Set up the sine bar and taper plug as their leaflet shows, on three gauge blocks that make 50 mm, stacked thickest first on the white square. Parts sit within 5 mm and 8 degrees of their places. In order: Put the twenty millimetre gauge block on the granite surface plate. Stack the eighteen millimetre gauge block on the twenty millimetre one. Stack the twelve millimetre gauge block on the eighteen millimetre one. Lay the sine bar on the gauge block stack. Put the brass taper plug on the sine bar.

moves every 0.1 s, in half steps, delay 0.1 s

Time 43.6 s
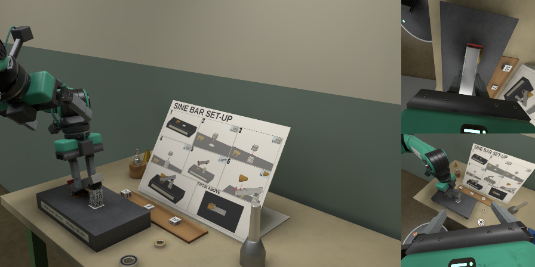C518 R432553428529563573596477482110e434579320 L426613480512599489569500572030e376572568

hold
L498494500500500498500
hold
hold
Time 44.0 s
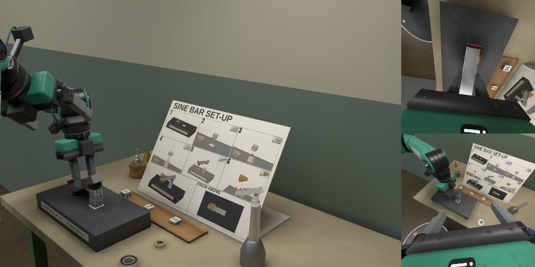C518 R432553428529563573596477482110e434578320 L426613480513599489569499572030e376572568

L498494500500500498522
L498498498
hold
hold
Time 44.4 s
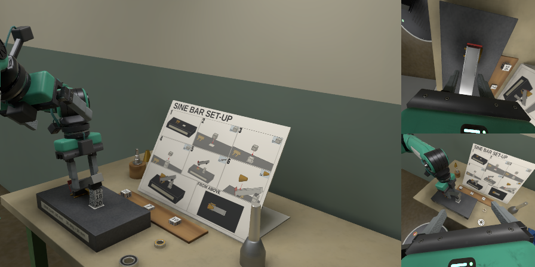C518 R432553428529563573596477482110e434578320 L426613480514598489569499572052e376572568

hold
hold
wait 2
L496484502
L496466502
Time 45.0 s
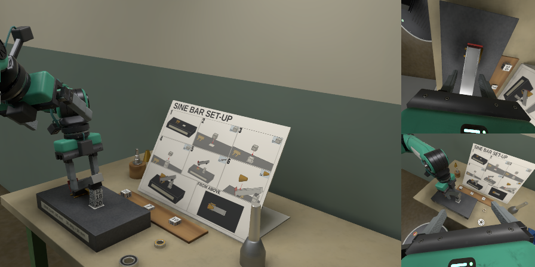C518 R432553428529563573596477482110e434579320 L426611481513598489569499572052e376572568

L496448504500498500500
L494438508500494502500
L495442524504482506500
L497452538508470510500
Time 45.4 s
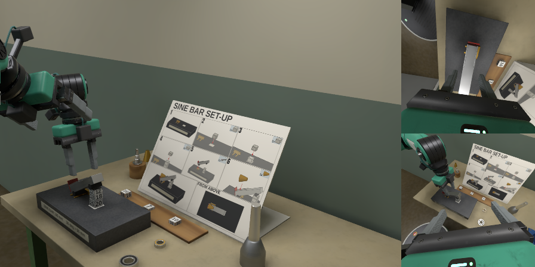C518 R432553428529563573596477482110e434578320 L425601483512599490565499576052e376566569

L497464544510464512500
L497472546508462512500
L497478546508464512500
L497482546506464512500
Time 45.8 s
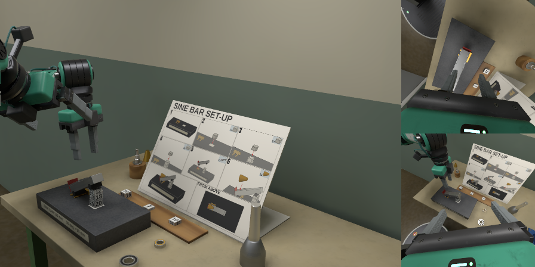C518 R432553428529563573596477482110e434579320 L425594494504600499539499592052e375562571

L497486544506464514500e488466510
L497490542506464514500e486462512
L499490540504464514500e488476508
L499494540502464514500e484478512
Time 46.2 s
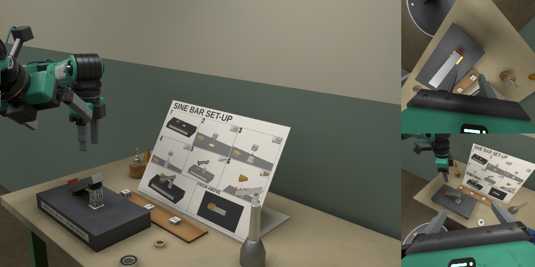C518 R432553428529563573596477482110e434578320 L424592502495600501517500599052e371556573

L499498540502464514500e484474512
L499498538502464514500e486486510
L499498536500464514500e486496510
L497502534500464514500e488502508
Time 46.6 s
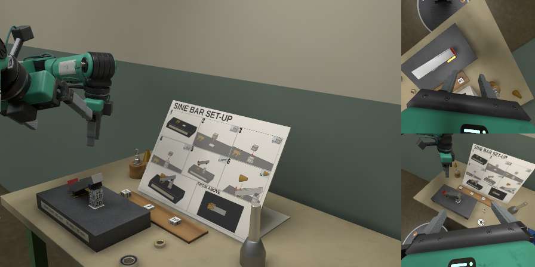C518 R432553428529563573596477482110e434578320 L424592511483598498487500599052e367552575

L499502532498464514500e486502510
L501504532498464512500
L501504530498464512500
L501504530496464514500
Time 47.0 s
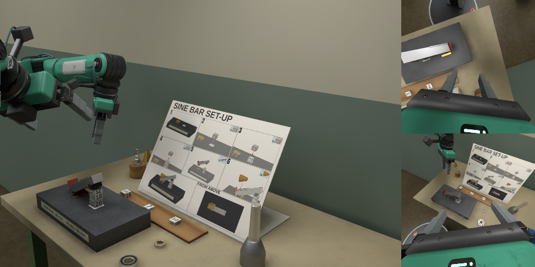C518 R432553428529563573596477482110e434578320 L425593517476597491464499593052e364553577

L501506528494464512500
L501506528494462512500
L501506528494462512500
L503506528492464512500
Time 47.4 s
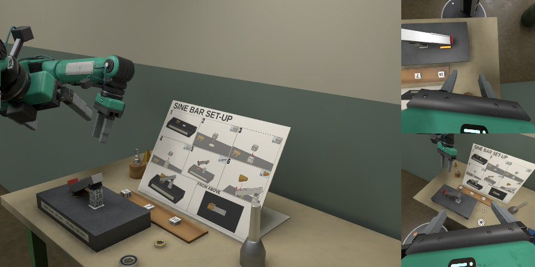C518 R432553428529563573596477482110e434578320 L425595524471593478438499578052e360555579

L503506526492464510500
L503506526492464510500
L503506524490464508500
L505506524488464508500
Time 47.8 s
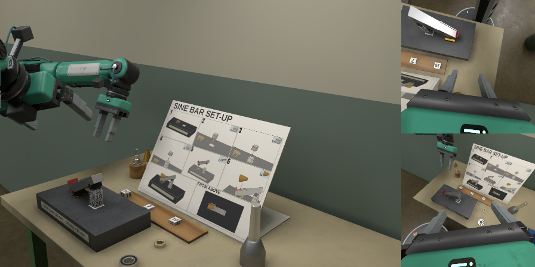C518 R432553428529563573596477482110e434578320 L427597530472589463419499559052e355556581

L505506526488464508500
L505506526488464508500
L505506526488464506500
L507506526488464506500e476500507
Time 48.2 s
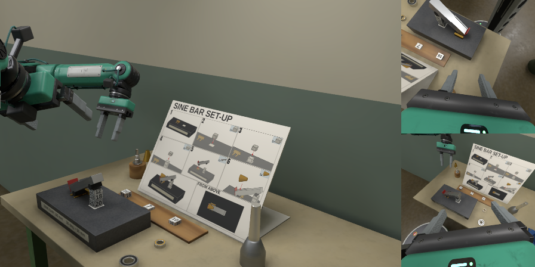C518 R432553429529563572596477482110e434578320 L428599536480583449407499536052e348558583

L507506526488464504500e472504507
L509506524488464504500e470508507
L509506526486464502500e468510507
L509506528486464502500
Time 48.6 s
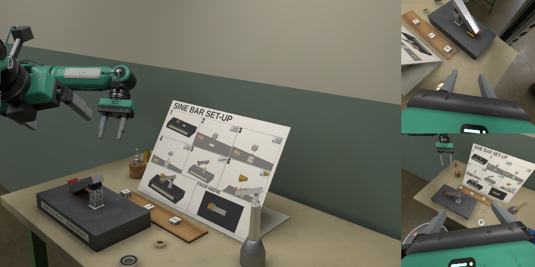C518 R432553429529563572596477482110e434579320 L430600542493577437401499510052e342559584

L509506528486462500500
L509506528488462500500
L509506528488464500500
L511506530486464498500
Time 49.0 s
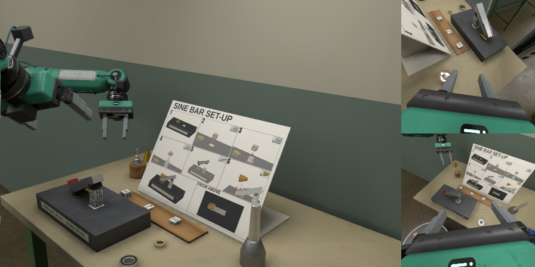C518 R432553429529563572596477482110e434579320 L432602547509572431401499486052e334560585

L511506530486464496500
L511506532486464496500
L511506532488464496500
L511508534488462494500
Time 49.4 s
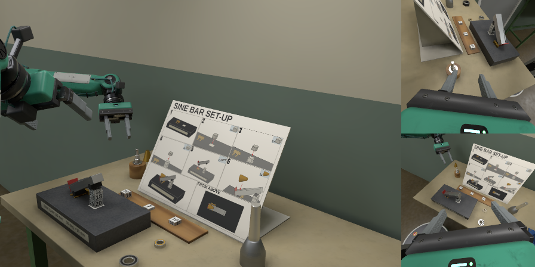C518 R432553429529563572596477482110e434579320 L435604556532563430409499458052e326560586

L511508534488462494500
L511506538488464494500
L513508538488464492500
L513508540490462490500
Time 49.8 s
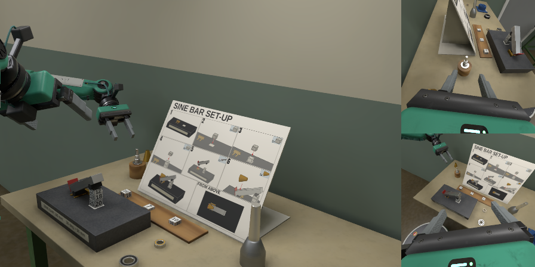C518 R432553429529563572596477482110e434579320 L438606564554555436424499435052e318559586

L513510542492462490500
L513510544492464490500
L513512546490464490500
L513512546492464490500
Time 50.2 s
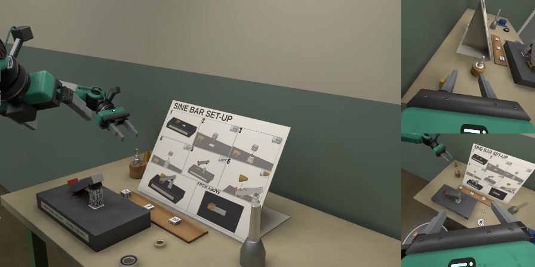C518 R432553429529563572596477482110e434579320 L441609573571548448441499419052e313559586

L513514544494466488500
L513514542494468488500
L513516538496472492500
L511516532498478494500
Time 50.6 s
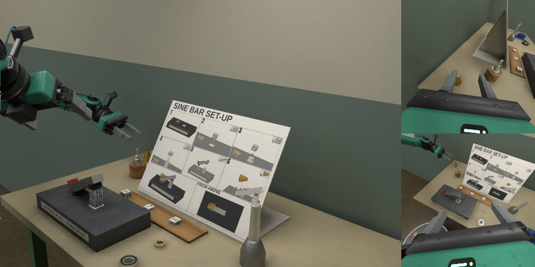C518 R432553429529563572596477482110e434579320 L444612582584540464461499408052e311559586

L509514520498486496500
L508512510500492496500
L506506502500496498500
hold
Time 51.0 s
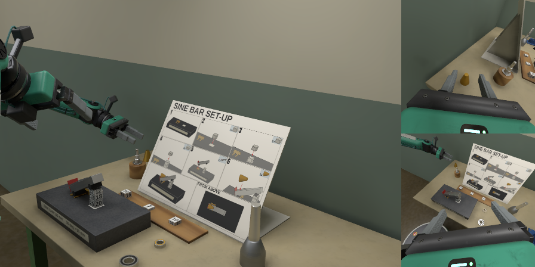C518 R432553429529563572596477482110e434579320 L446615585588537470468499405052e312560586

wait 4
L498496496
hold
hold
hold
L508508494
L516522490
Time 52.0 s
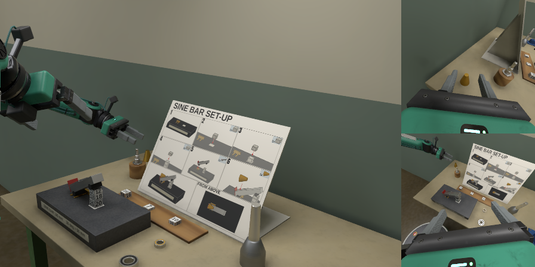C518 R432553429529563572596477482110e434579320 L446615585588538470468499405052e312561586

L528538487502500498500
L534546487e542530497
L532546487e546526497
L524536489e538522497
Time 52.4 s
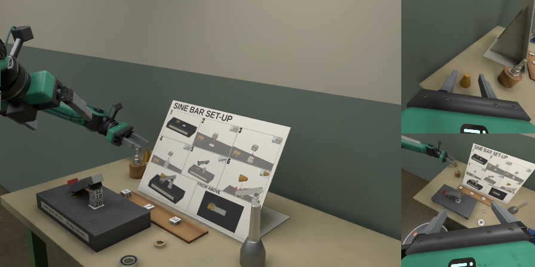C518 R432553429529563572596477482110e434578320 L453625583588537470467500405052e320566586

L516524490e524520497
L508514494e514516496
Le508510498
hold
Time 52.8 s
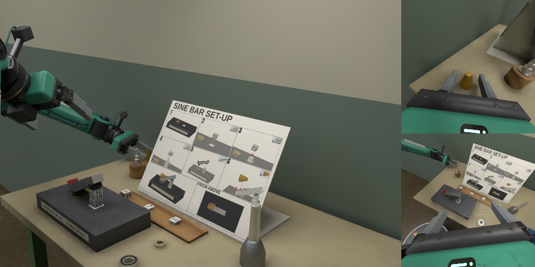C518 R432553429529563572596477482110e434579320 L456629582588537470468500405052e323569585

hold
hold
L498498498500500500463
hold
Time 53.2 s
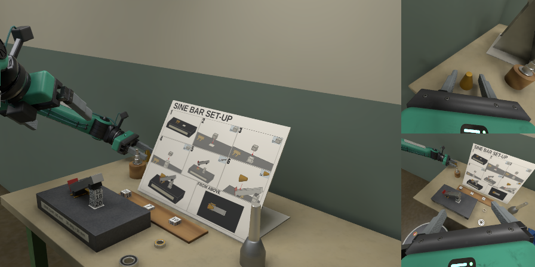C518 R432553429529563572596477482110e434579320 L456629582588537470468500405048e323569585

hold
hold
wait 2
L498484498
L498470498
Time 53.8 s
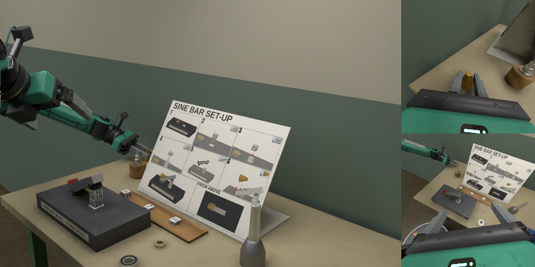C518 R432553429529563572596477482110e434579320 L456629582588537470468500405026e323569585

L498448498502500502500
L492434492502502504500
L469426475504506510500
L443430458508508516500
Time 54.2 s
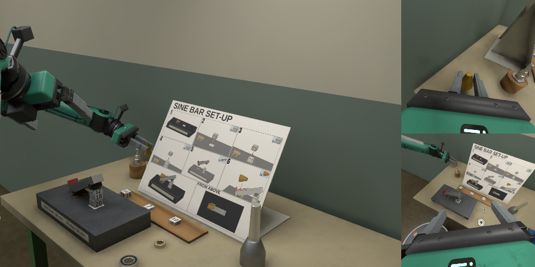C518 R432553429529563572596477482110e434579320 L455619581587540470467500406026e319561586

L425444446509510522500
L418460438509512526500
L422470430511514528500
L430476424513514528500
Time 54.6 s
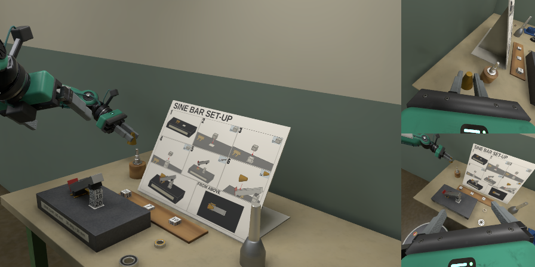C518 R432553429529563572596477482110e434579320 L439609570576556467460500408026e305554585

L440480416513514528500
L450482411515514528500
L461486409517514528500
L467488407517514528500
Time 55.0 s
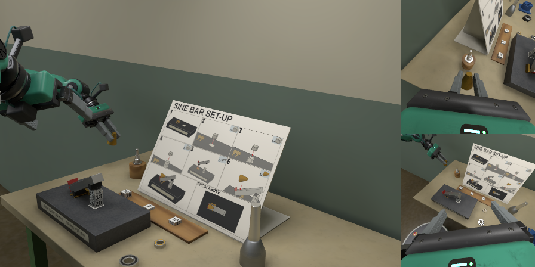C518 R432553429529563572596477482110e434579320 L428605553560573468452501412026e304553585

L475490403517516528500
L479492401517516528500
L483492401517514528500e596502507
L485492402519514527500
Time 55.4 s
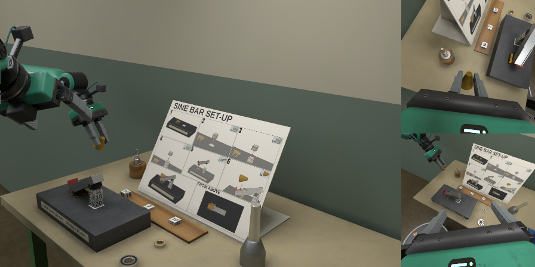C518 R432553429529563572596477482110e434579320 L423603531538589474442500418026e318554586

L487492400519514525500
L485494400519512525500
L485494398519512523500
L485496398517512520500e635488466
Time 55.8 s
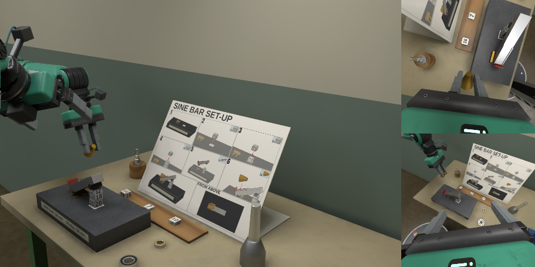C518 R432553429529563572596477482110e434578320 L421602513521596483436501423026e344554584

L485502404514510516500
L484506416512506512500
L486512434506504508500
L491518452
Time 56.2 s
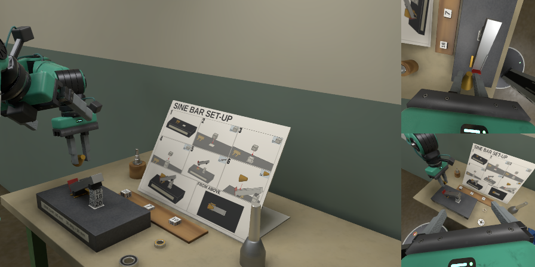C518 R432553428529563572596477482110e434578320 L418604493510599492431501427026e365553576

L495520472
L496516488
L496508496
hold
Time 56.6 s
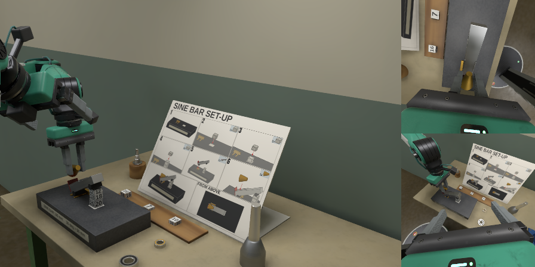C518 R432553428529563573596477482110e434578320 L418608488509599491431500428026e368555575

hold
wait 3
L498498502
hold
hold
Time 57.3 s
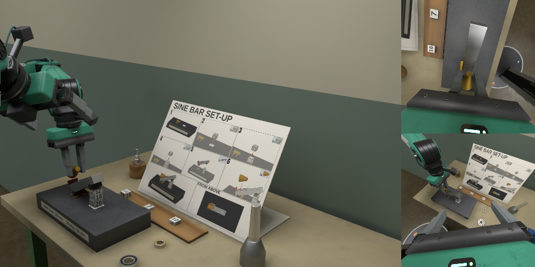C518 R432553428529563573596477482110e434578320 L418608489509599491431500428026e368555575

hold
L498500500
L498502500
L498504500502500498500
L498506500
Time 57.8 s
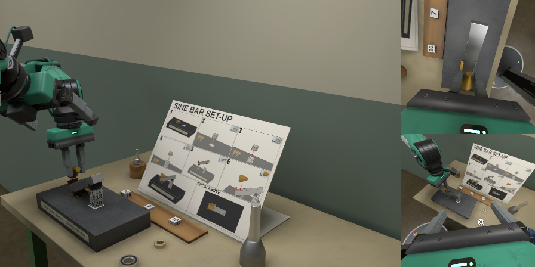C518 R432553428529563573596477482110e434578320 L418609489509599492431500428026e368555575

L498508498
L500506498
L500506500
L498506500
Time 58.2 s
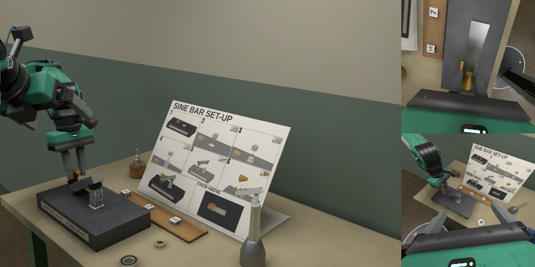C518 R432553428529563573596477482110e434578320 L418611489510599492431501428026e368556575

L496506500
L498506500
L498506500
L498504498
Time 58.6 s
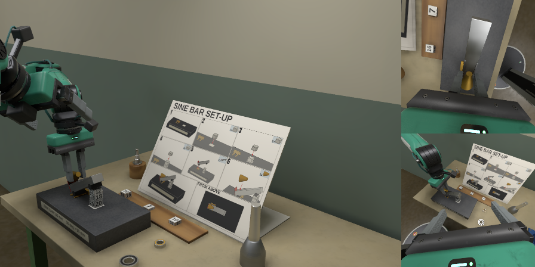C518 R432553428529563573596477482110e434578320 L418613489510599492431501428026e368557575

L498504498
hold
L498498500
hold
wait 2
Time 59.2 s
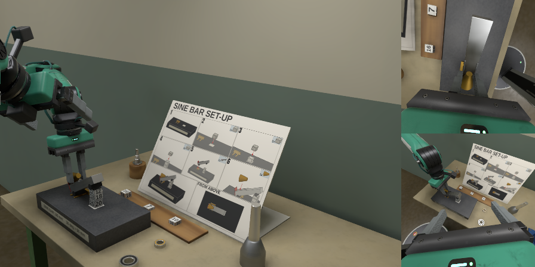C518 R432553428529563573596477482110e434579320 L418613489510599492431501428026e368557575

hold
hold
L498498498500500500526
hold
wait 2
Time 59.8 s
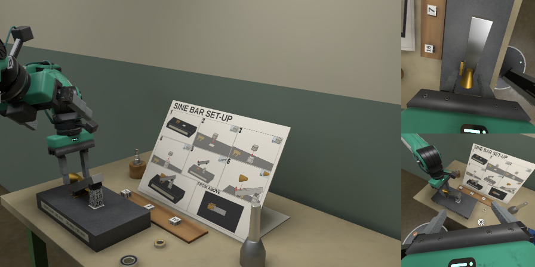C518 R432553428529563573596477482110e434578320 L418613489510599492431501428052e368557575

hold
hold
hold
hold
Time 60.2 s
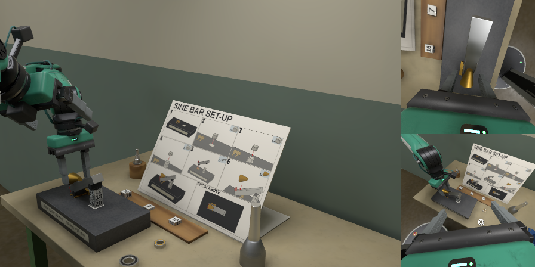C518 R432553428529563573596477482110e434578320 L418613489510599492431501428052e368557575

hold
hold
L498490500
L498478500
L498462500
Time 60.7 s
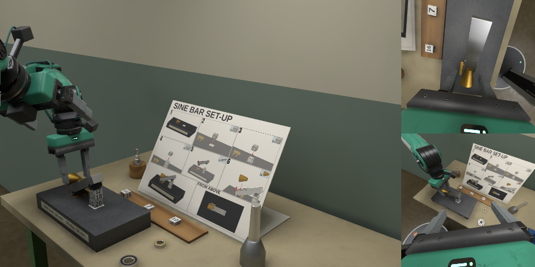C518 R432553428529563573596477482110e434578320 L418611489510599492431501428052e368556575

L496448500
L492430500
L488416500
L478414497
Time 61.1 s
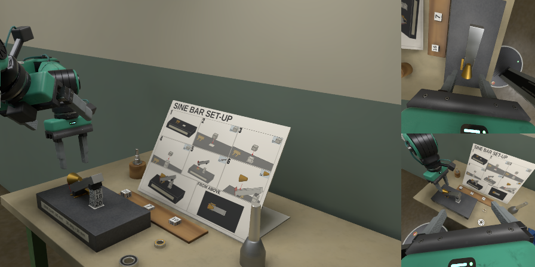C518 R432553428529563573596477482110e434578320 L416597489510599492431501428052e368551575

L468416497502500500500e494454502
L462424497
L462434497
L464454499
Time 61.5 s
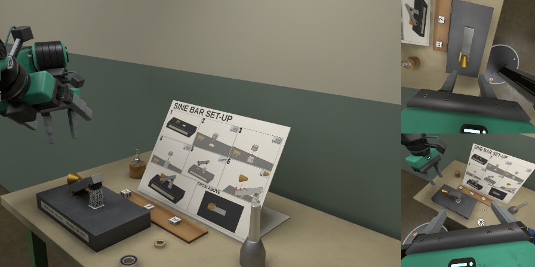C518 R432553428529563573596477482110e434578320 L409581488510599493431502428052e366542576

L470468499
L480478499
L490480498
L494488498
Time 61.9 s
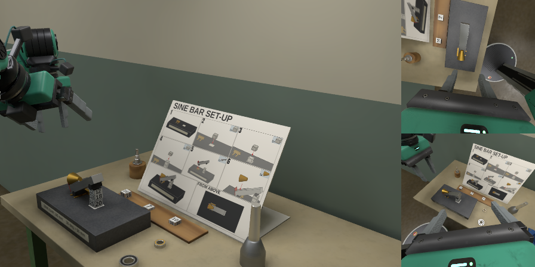C518 R432553428529563573596477482110e434578320 L405576488510599493431502428052e364540576

hold
hold
hold
hold
